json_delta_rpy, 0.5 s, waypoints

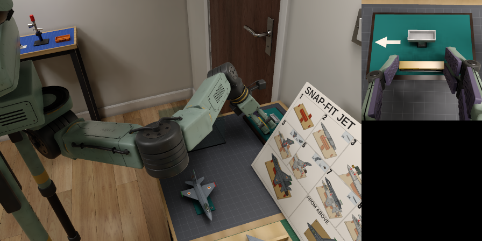R 853 -46 58, 57 -4 -82, -9 -100 -1, 69. Base. Camera 338 -758 715, 24 76 -60, 93 -37 -9

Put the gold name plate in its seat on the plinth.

{"arm": {"position": {"x": -0.1, "y": 0.4, "z": -4.1}, "rotation": {"roll": -0.4, "pitch": -0.4, "yaw": -0.3}, "grip": 0.69}, "base": {"forward": 0.4, "left": -0.5, "turn_left": 0.0}}
